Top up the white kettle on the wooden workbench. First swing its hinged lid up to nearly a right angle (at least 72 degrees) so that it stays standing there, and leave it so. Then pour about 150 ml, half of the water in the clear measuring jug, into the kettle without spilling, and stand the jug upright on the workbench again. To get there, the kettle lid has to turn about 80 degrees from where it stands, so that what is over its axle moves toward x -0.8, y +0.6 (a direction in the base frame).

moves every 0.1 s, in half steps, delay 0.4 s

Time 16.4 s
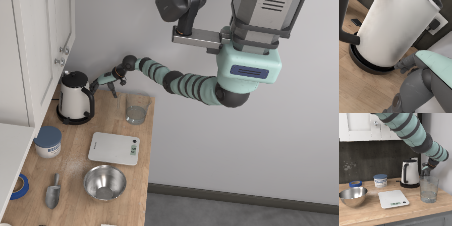C543 R468819607500600500400500502096t515488623i526605624m505606625r484606622l460602603e545744556

hold
Rm500498500
Rm500481499r501490501l500498501
Rm500456485r504458494l505476507
Rm500445462r505437467l511447495
Ri500499500m500459456r503450447l512440467
Rm500483469r501478457l507462454
Rr500496480l501490466
Ri500501500m500499494r500499493l499502485
Ri500499501m500500496r500500495l500501494
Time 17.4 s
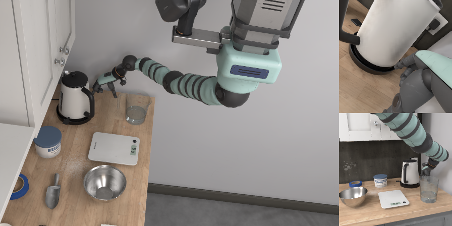C543 R468819607500600500400500502076t515488623i526605624m505552599r489550602l469560606e545744556

R502494503503498501500t500503501i499492501
R503486510506496503500t500507501i499488501
R506474515511494508500t500510501i499488500l500500499
R505460518516490512500t500511501i499490500
R505450518520486514500t500510500i499490500
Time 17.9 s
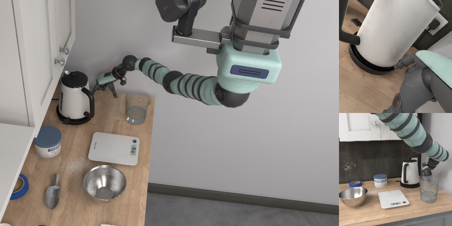C543 R468819607500600500400500502071t515488623i526604625m505544575r489539567l473538561e545744556

R504438516525484516500t500511500i499489500
R503436510528484517500t500511500i499489500
R499436503528484517500t500511500i499489500
R496434497528482517500t500510500i500495500
R496434493528482517500t500509500i500496500
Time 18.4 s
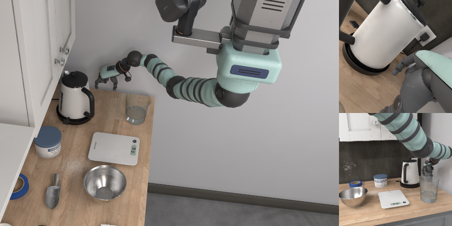C543 R469808612490598515401491492046t515503625i524585626m505544575r489540566l473538560e549749554

R493436488528482517500t500501500i500494499m500500499
R488438484528482517500t501513498i499482496m500500497r500501498l500500498
R484440477527482515500t500500499i500501500m500499500r500501500l500500499
R480446468527482515500t500502500i501504501m500500501l500500501
R477452463524482514500t499497501i501510502r500500501l500500501
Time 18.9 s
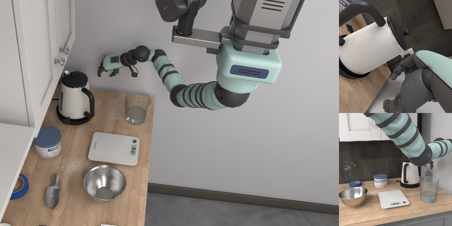C543 R468789613471588537406481472025t515518625i523573626m505544575r489540566l473538560e555756550

R477462463520484512500
R482470471517486509500
R487482477512490505500
R493490488506494503500
R495496496
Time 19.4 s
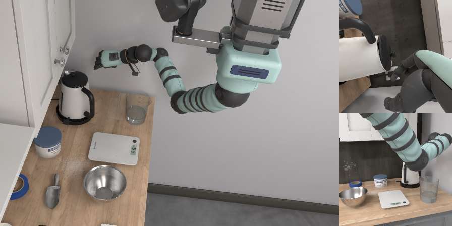C543 R462773605452571551416478451021t515521624i523571626m505544574r489540566l473538560e556761545

hold
R500500500
hold
B504504500
B512513500
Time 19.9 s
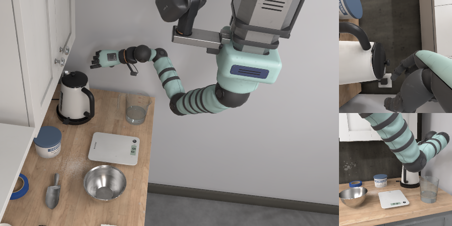C543 R459769601446565553420479444022t515521625i523572626m505544574r489540566l473538559e555762543

B523524500
B530532500
B532534500
B529530500
B520520500
B508508500
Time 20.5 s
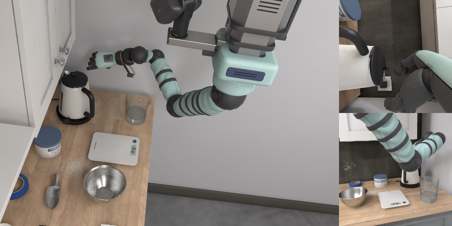C543 R454770596446565553420479444022t515521625i523572626m505544574r489540566l473538559e550762538

hold
hold
hold
hold
hold
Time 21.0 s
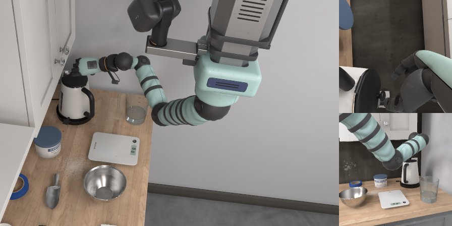C543 R440770582446565553420479444022t515521625i523572626m505544574r489540566l473538559e537762525

R496506505t500502500i500499500
R490514510t501506499i500495499m500500498r500500499l500500499
R485520513t500502500i500498500m500499500r500499500l500500501
R483522514t500503500i500498500l500500501
R483522514t500499500i500501500m500500501
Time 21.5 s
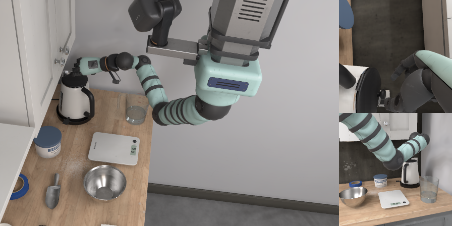C543 R441770583446565553420479444022t515521625i523572626m505544574r489540566l473538559e537762526

R484520516t500499500
R486518515l500500499
R488514511
R493508504
hold
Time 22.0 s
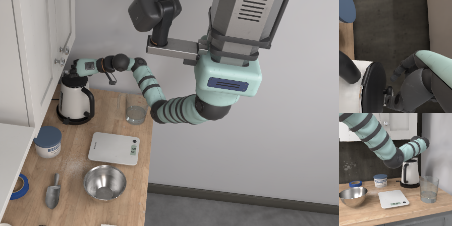C543 R437775587446566553420479444017t515524624i522570625m505543574r489540566l473538560e536760527

R500502500
Rt500502500
Rt501505500i500497500
Rt501505500
Rt501505500i500497500
Rt501504500i500497500
Rt501504500i500497500
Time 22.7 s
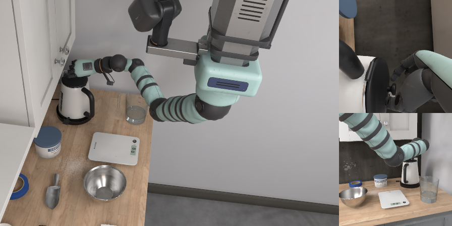C543 R435778589446565553420479444018t514524624i523570625m505544574r489540566l473538559e534759528

Rt501504500i500496500
Rt500504500
Rt500499500i500496500
Rt500499500
Rt501502499i500499500
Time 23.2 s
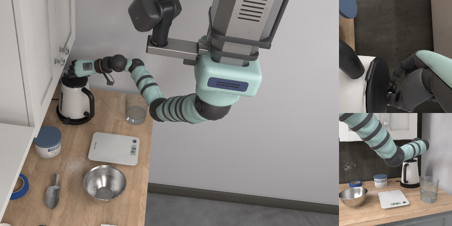C543 R435778589446565553420479444009t515530624i522565625m505544574r489540566l473538559e534759528

Rt501506499i500497499m500500498r500501498l500500499
R501498502m500500497r500500497l500500498
R503488498502500503500m500500497r500500497l500500497
R506476494502498508500t501505499m500500497r500500497
R511470491502498508500m500500497r500501498l500501498
R514468488502498508500r500501498
R515470487503498510500t501504499
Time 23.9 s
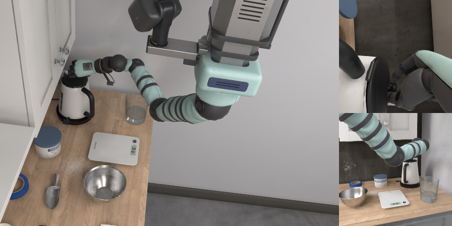C543 R435778589446565553420479444005t515532624i522562625m505544572r489540564l473538558e534759528

R519472485501498511500
R521474481501496511500
R523476480503496510500
R523480480502496508500
R525482479500496509500
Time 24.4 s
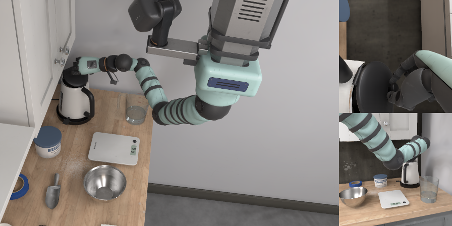C543 R438770586440559554423474442005t515533624i522562625m505544569r489541561l473539555e537762526

R527484475500498509500
R527488475502498508500
R525494479501496506500
R520494482500496504500t498507498m500500499
R512498489
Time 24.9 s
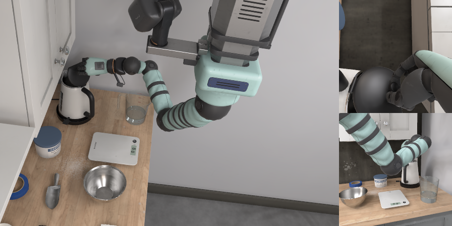C543 R445764580433553553427469439006t516531625i522562625m505544569r489541561l473539555e543766522

hold
R502500499
hold
R499502498t500504499i500497499
Rt500501500i500499500
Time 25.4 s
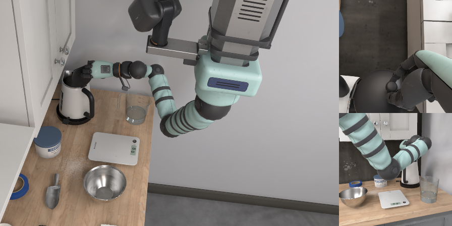C543 R450763575430550552430466438006t515532625i522563626m505544568r489541561l473539555e547770518

Rt500499500i500501500
hold
R502502499500500500500t501500500i500501500
Rt501500500i500501500
Rt501498500i500503500
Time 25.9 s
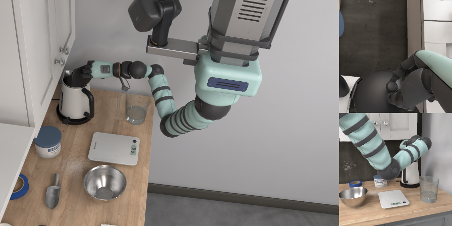C543 R450763575430550552430466437007t514531625i522563626m505544568r489541561l473539555e547770518

Rt501493499i501506500m500500502r500500502l500500501
Rt501493499m500500504r500499503l500499503
Rt500496500i500502500m500500505r500499504
Rl500499503
Rt500501500m500500502r500500502
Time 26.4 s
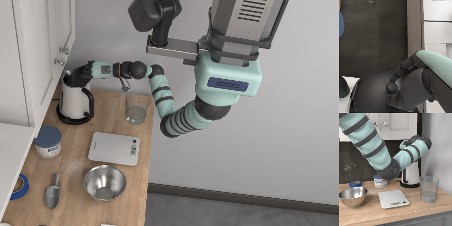C543 R450763575430549552430466437012t515528625i522566626m505544568r489541561l473539555e547770518

R502498499t500500499i500501500m500500501
R509492492t500496500i500505500m500500501r500500501
R520486486t500492500i501508500
R533480477497502504500t500490500i501510500
R541476470495504507500t500489500i501511500
R540484473485512518500t500489500i501511500
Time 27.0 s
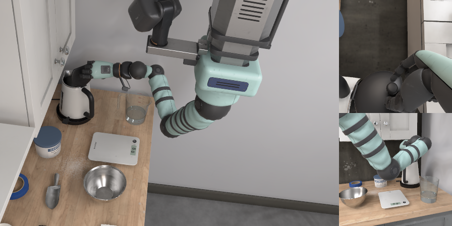C543 R451763575430549552430466437018t515523624i522570626m505543573r489540565l473537559e547770518

R532494484473520529500t500488500i501511500
R530504488470522536500t500488500i501510500
R527506491471522537500t500488500i501510500
R530510492469524538500t500489500i501510500
R531512494468524537500t500490499i501510499
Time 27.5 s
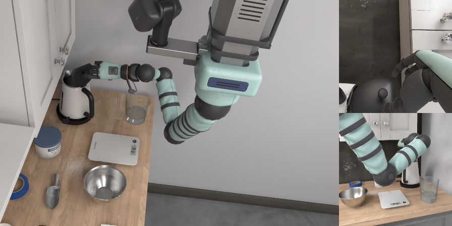C543 R459758569429547552429458443040t515509624i524585626m505543574r489540566l473537559e553775511

R531514494468524537500
R533516497469524538500
R536520495471524537500
R539520496471522537500
R542522497471522537500
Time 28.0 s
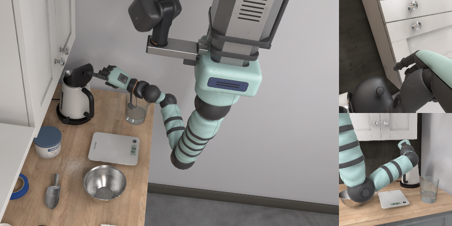C543 R467760566426539555441423476066t515491624i526602625m505543574r489540566l473537559e561784487

R544526500471522537500
R547530499469522538500
R550532499469522538500
R553536500471522537500
R554538502471522537500
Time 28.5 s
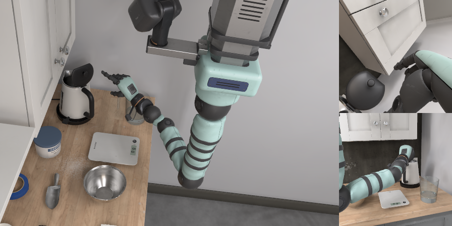C543 R478764566426529561472405512070t515488623i526603625m505543574r489540566l473537559e568785467

R557540503471520537500
R557544503471520537500
R558550504470520540500
R558554504470520540500
R555558504470522540500
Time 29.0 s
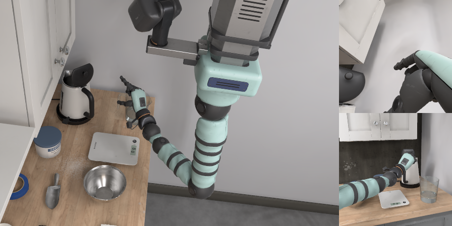C543 R493773566430521568512410541070t515488623i526603625m505543574r489540566l473537559e578784457

R552564503470522540500
R544568505470522540500
R539572508470522540500
R528576509472520539500
R520580512472520539500
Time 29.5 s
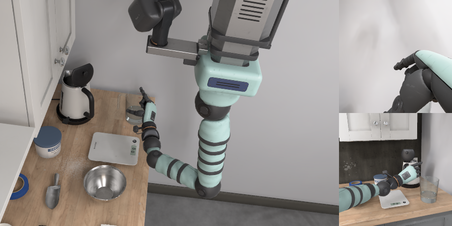C543 R509787566436516575551436557070t515488623i526603625m505543574r489540566l473537559e583783459

R511574515474518535500
R503562514479516528500
R501546511483512519500
R498532508489508513500
R499518503494504506500
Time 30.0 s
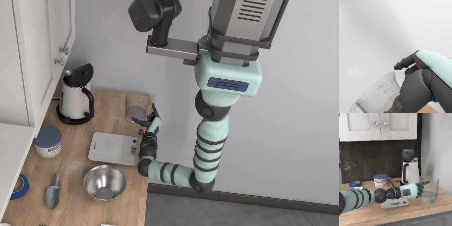C543 R520807568446514583579477556070t515488623i526603625m505543574r489540566l473537559e577785466

R498504501497502502500
hold
hold
hold
Ri500503499
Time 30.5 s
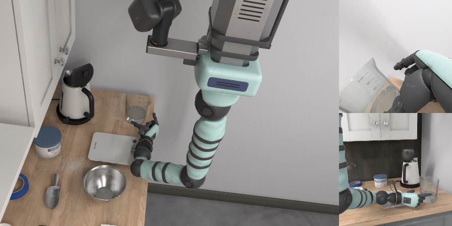C543 R521819571451516586587499550070t515488623i526603625m505543574r489540566l473537559e570785469

Rt500495498i501509496m500503509r500500503
Rt500486494i502518491m500522531r500505521l500500512
Rt500479488i502521486m500560538r498537545l498515536
Rt501480486i502521484m500575523r494577538l489555542
Ri502513488m500566500r493581515l482586509
Ri501508491r495552493l485571485
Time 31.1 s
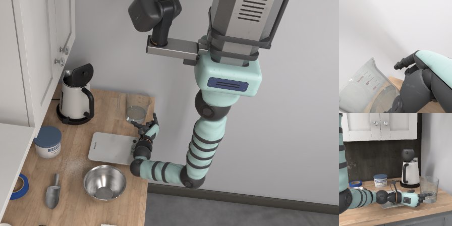C543 R521819571452516586587499549073t515487622i526606624m505544576r489540567l473537559e570785469

Rm500515493r498519492
Rr499510493l498509490
R497500504t500502501i499495504m500497503r500500502l501496505
R490502515t500506504i499491508m500492507r501495506l502491510
R479504528t499508507i499489510m500489509r501490509l501495506
